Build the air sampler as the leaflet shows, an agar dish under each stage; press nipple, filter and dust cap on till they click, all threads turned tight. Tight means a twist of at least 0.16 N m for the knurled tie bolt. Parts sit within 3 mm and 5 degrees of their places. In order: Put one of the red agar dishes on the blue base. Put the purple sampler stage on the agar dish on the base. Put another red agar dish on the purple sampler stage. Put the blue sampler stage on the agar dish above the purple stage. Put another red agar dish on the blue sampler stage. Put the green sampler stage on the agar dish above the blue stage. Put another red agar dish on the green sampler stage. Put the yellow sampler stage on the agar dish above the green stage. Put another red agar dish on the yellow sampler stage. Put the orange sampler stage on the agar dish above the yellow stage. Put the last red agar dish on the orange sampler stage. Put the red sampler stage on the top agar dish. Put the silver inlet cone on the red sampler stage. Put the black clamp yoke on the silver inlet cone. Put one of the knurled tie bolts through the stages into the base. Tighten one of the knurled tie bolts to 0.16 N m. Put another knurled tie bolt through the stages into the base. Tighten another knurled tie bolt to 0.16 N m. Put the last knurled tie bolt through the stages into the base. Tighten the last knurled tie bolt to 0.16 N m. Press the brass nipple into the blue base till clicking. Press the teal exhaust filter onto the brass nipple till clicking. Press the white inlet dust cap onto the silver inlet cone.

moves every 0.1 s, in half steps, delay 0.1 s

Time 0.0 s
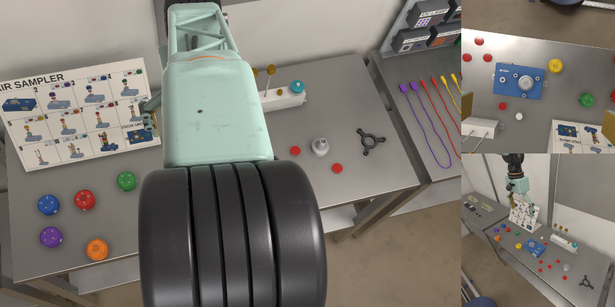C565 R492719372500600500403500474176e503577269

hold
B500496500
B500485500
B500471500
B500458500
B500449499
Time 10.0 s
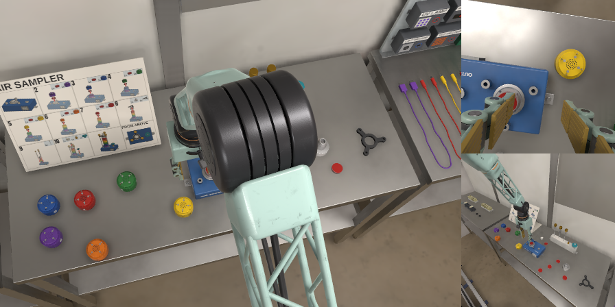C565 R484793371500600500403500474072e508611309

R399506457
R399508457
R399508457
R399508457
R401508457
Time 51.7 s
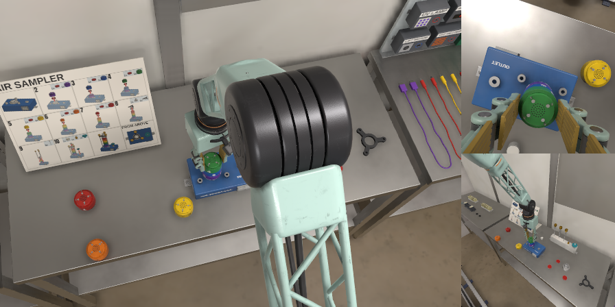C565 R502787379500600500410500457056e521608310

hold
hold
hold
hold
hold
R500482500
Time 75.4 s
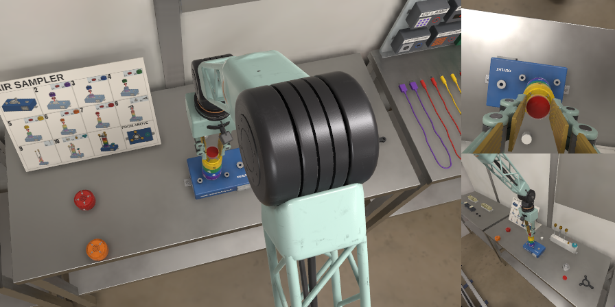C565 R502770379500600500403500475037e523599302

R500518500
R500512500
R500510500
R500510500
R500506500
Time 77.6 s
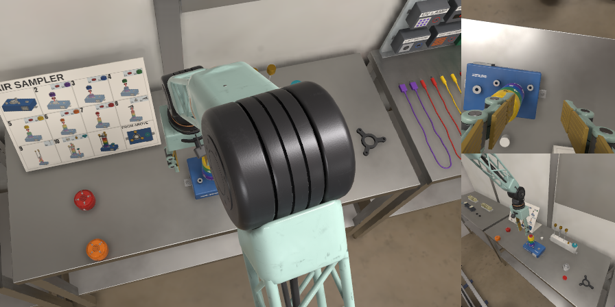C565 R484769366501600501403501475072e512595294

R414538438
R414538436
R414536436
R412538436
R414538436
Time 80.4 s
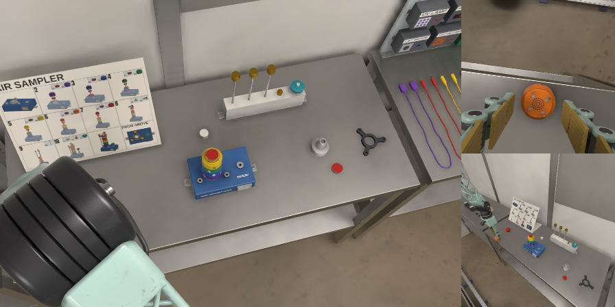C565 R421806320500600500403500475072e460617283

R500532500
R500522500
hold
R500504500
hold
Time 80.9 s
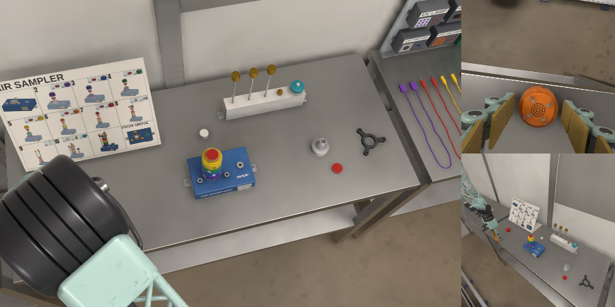C565 R421812320500600500403500475072e458621285

hold
R500500500500500500478
hold
hold
hold
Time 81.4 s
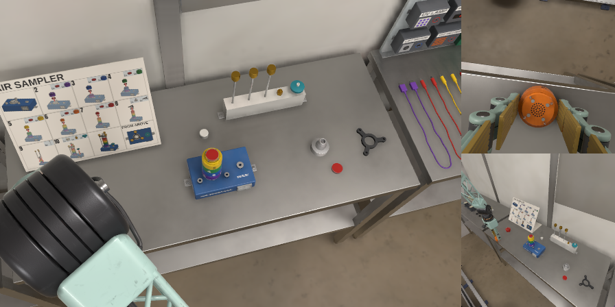C565 R421812320500600500403500475056e458621285

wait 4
R507488505
R516474511500498500500
R535456524
R551446538500498500500
R566442549498496498500
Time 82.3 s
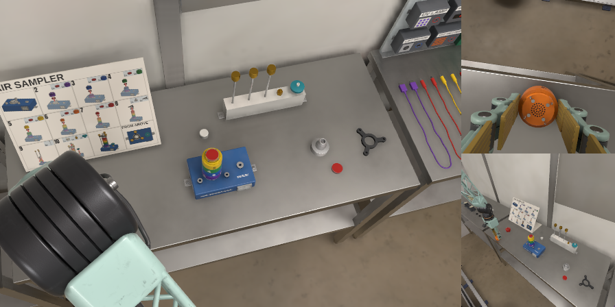C565 R426806324499600501404500474056e466614285

R572446552498496498500
R574450554500496498500
R577450555
R577452556501498496500
R575454556499496496500
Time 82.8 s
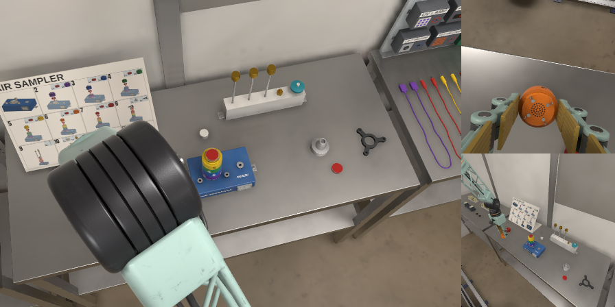C565 R446791338498600500404498470056e484605290

R577452556
R577452556502496498500
R575452556502496498500
R575452556
R575452556502498498500
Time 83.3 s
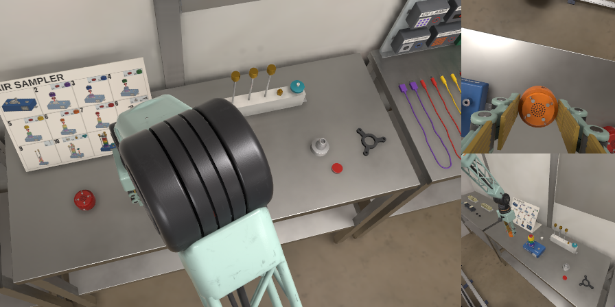C565 R466779353499600500406499467056e501598293

R577452556502496498500
R577452556502496498500
R577452557502496498500
R577458556
R577466556499496496500
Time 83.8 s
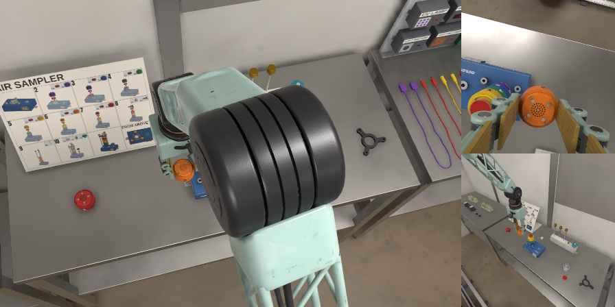C565 R487766368499600500407499464056e517593294

R570484553499496496500
R561504546502496498500
R537520528
R514522512504498497500
R502514502
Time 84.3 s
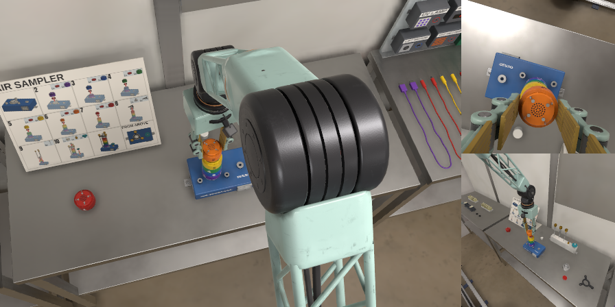C565 R502765379499600499408499461056e524597300

hold
hold
hold
R498514500
R498526500
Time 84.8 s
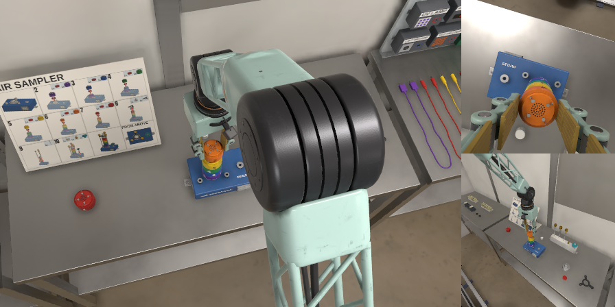C565 R502766379500600500408500461056e523597301

R498530502
R500524500
R500518500
R500514500
hold
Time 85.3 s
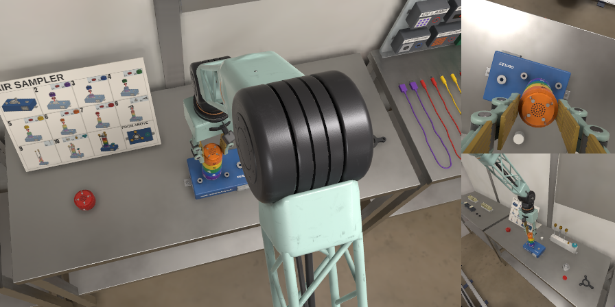C565 R502773379500600500408500461056e522601304

R500502500
hold
hold
hold
R500500500500500500512
hold
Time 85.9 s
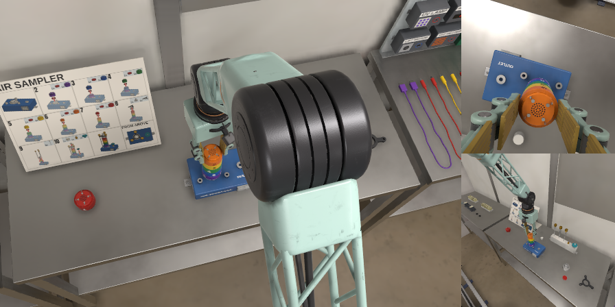C565 R502773379500600500408500461057e523601304

hold
hold
hold
hold
R500484500
R500464500
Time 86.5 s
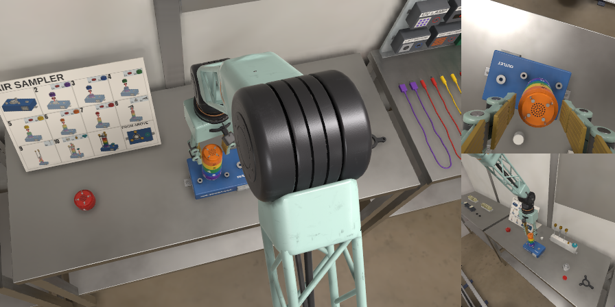C565 R502773379500600500408500461069e523600303

R502434500
R506420501500500500483
R527440501
R549476503498502500500
R574516507498504500500
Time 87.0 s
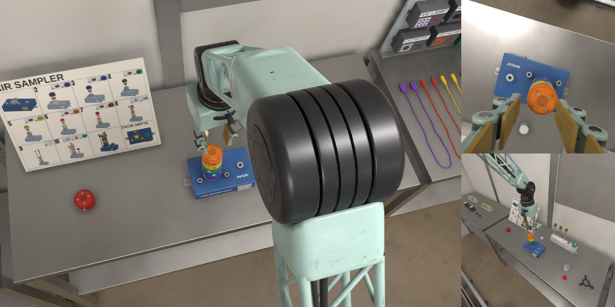C565 R507758380500600501408500461052e528592296

R591540508498504500500
R599552509500504500500
R601554511500504498500
R599550507500504498500
R601552507502504498500
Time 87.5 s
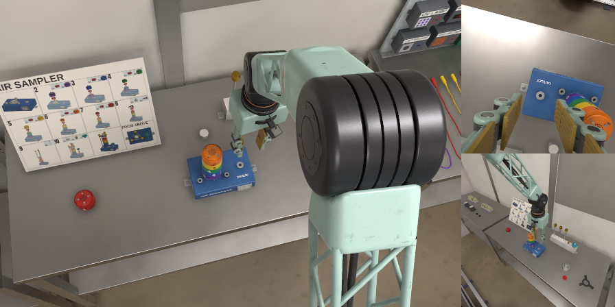C565 R532770382499600499407499464052e542598305

R599554509502506498500
R599552509
R599550509502504498500
R599552507502504498500
R599550509501504496500
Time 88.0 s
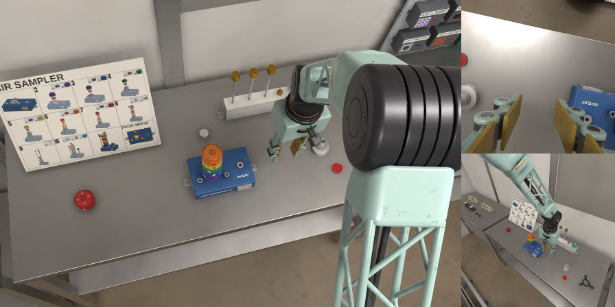C565 R559784385498600500405498468052e558606313

R599552509501504496500
R599552509502506498500
R601552509
R599552509501504496500
R597552507501504496500
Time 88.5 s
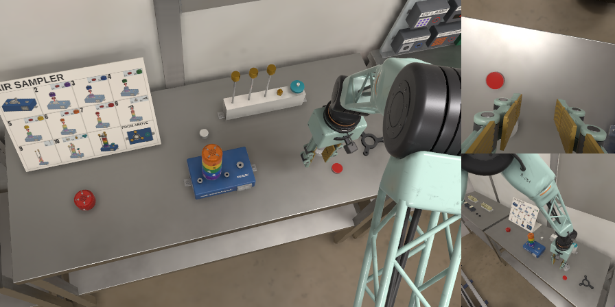C565 R586798387499600499404498472052e575617321

R589548507504504497500
R576544507504504497500
R549536503
R523526504
R506514501
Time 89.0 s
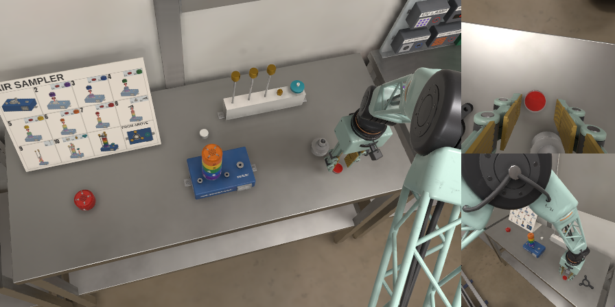C565 R602809389499600500403499474052e587627325

hold
hold
R498500500500500498500
R500500500
hold
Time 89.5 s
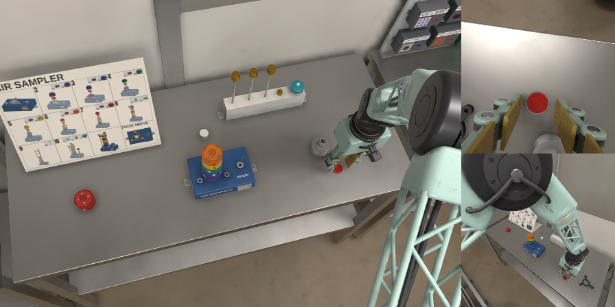C565 R602810389500600500403500474052e587627325

R500502500
R500512500
R502524500
R502526500
R502520500
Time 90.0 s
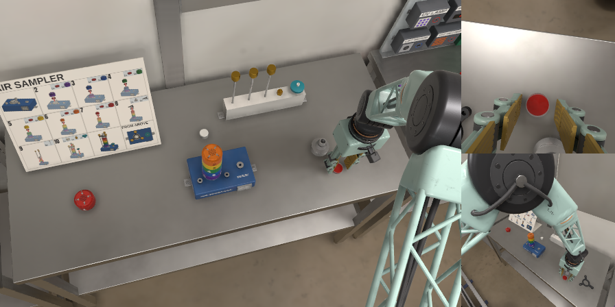C565 R603813389500600500403500474052e587630327

R500510500
R500504500
hold
hold
R500500500500500500481
hold
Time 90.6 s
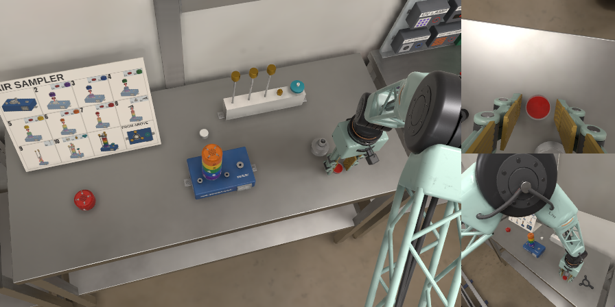C565 R603815389500600500403500474051e587631327

hold
hold
hold
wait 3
R492486499
R481470497
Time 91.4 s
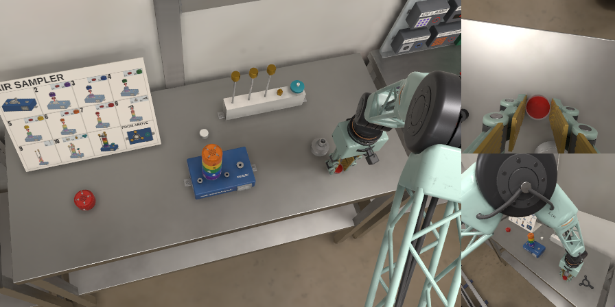C565 R602814389500600500403500474036e587630327

R457452495
R432444496
R413438493
R409442492
R407446492
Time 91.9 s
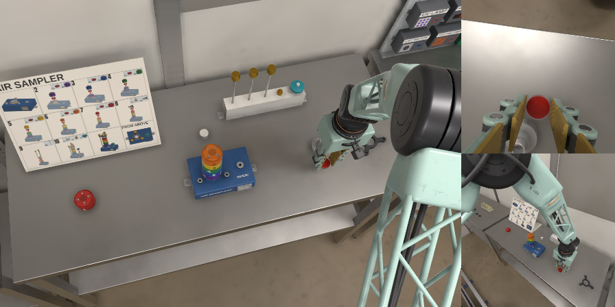C565 R584800387501600501403502475036e573617321

R406448494
R405448492
R405448490
R405448492
R405446492
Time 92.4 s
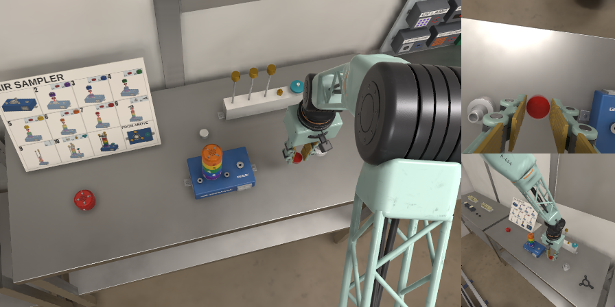C565 R559785385501600501403502475036e556606313

R405448492
R405448492
R405448492
R405448492
R405448492
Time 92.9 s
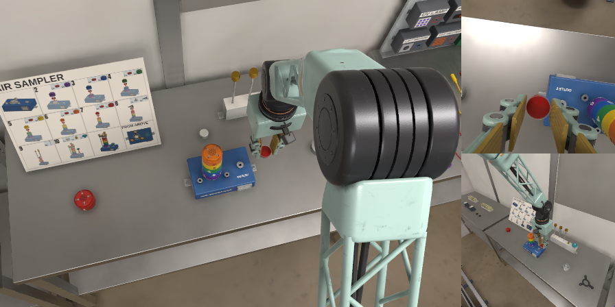C565 R534771382501600501403501475036e541598304

R403448493
R401452493
R401460493
R410480494
R422498495
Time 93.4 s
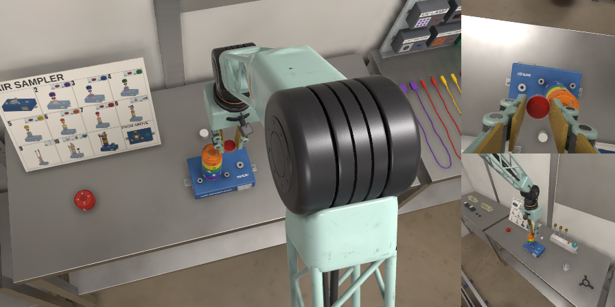C565 R508760380502600500403502475036e528593297

R451514497
R477522498
R496518501
hold
hold
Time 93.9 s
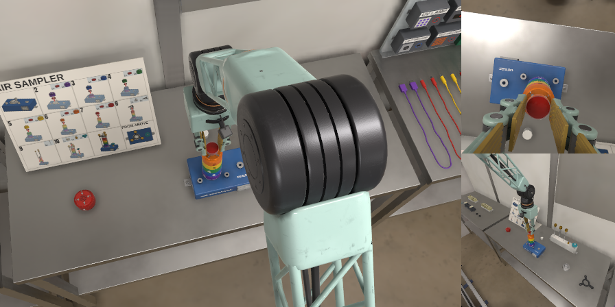C565 R501764379500600500403500474036e524596299

hold
R500508500500502500500
R500516500
R500518500
R500514500
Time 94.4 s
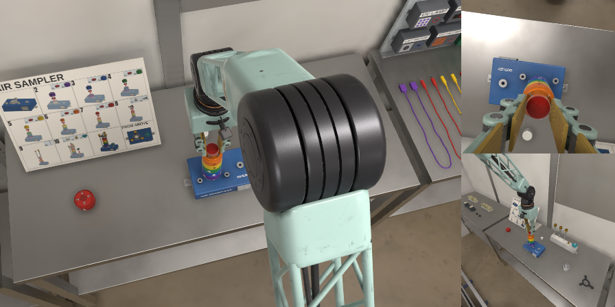C565 R501766379500600500403500475036e524597300

R500510500
R500510500
hold
R500502500
hold
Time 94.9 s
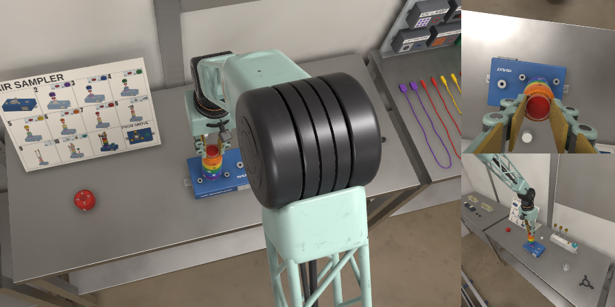C565 R501768379500600500403500475036e523598301

hold
R500500500500500500511
hold
hold
hold
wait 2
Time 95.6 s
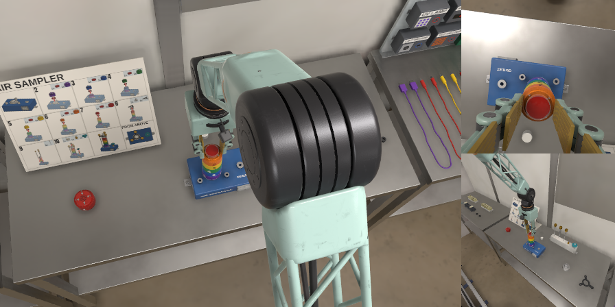C565 R501768379500600500403500475048e523598301

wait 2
R500486500
R496468499500500500524
R479450494
R457448489
R428472484
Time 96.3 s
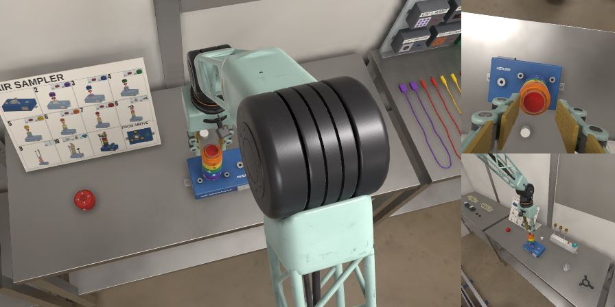C565 R497759378500600500403500475069e522593296

R407506480
R399534479
R403544479
R405548478
R407550478
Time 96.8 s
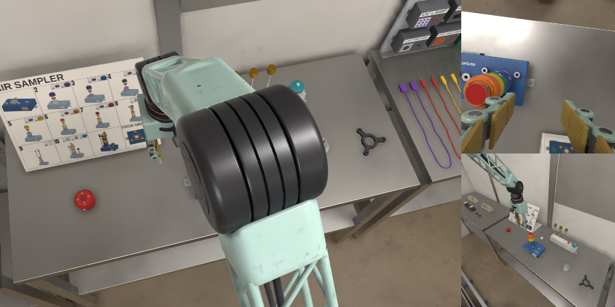C565 R472766372501600500403501475072e506599296

R407550478
R405550478
R405552478
R405552478
R407550480
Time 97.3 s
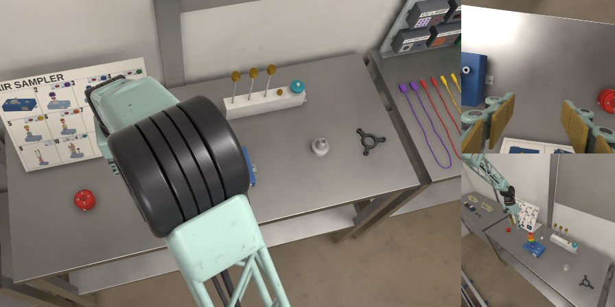C565 R447779366502600500403501475072e488609297

R407550478501498504500
R405550478
R407550478
R409550479
R413550481
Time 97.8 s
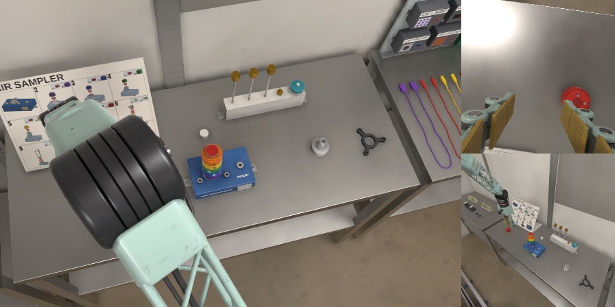C565 R422793360502600499403501475072e471622297

R424546483
R439540488
R460532491
R477524496
R489512498
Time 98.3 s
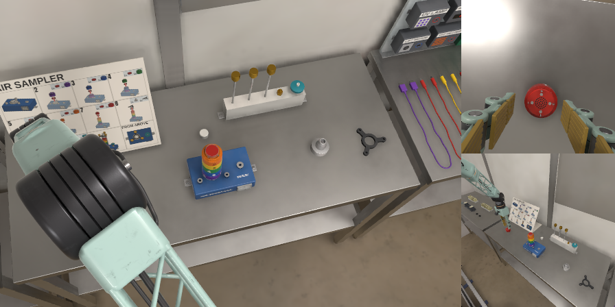C565 R408803357501600500403501475072e461632297

hold
hold
hold
R502514502
R502526502
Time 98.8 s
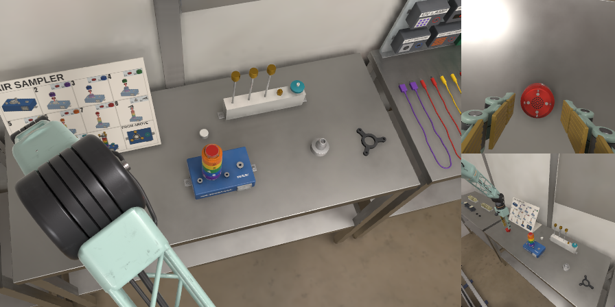C565 R407803357500600500403500475072e461633297

R500538502
R500538500
R500532500
R500520502
R500510500
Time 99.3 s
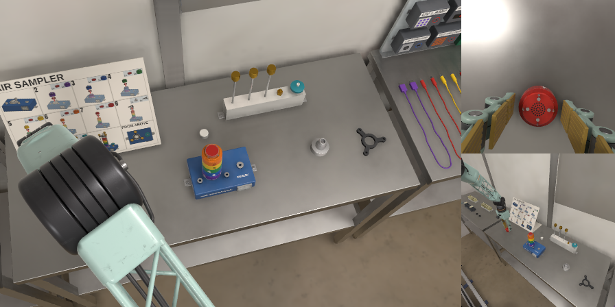C565 R407812357500600500403500475072e459638299

hold
hold
hold
R500500500500500500478
hold
hold
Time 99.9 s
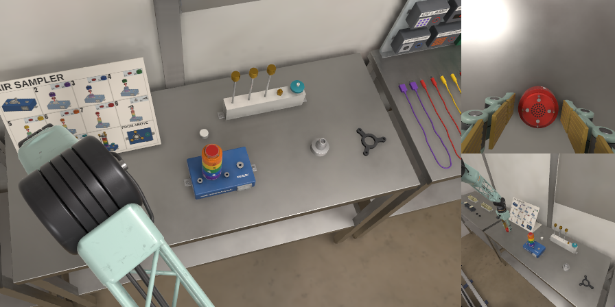C565 R407813357500600500403500475071e459639300

hold
hold
hold
hold
R500500500500500500504
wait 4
R500486500
R506470501
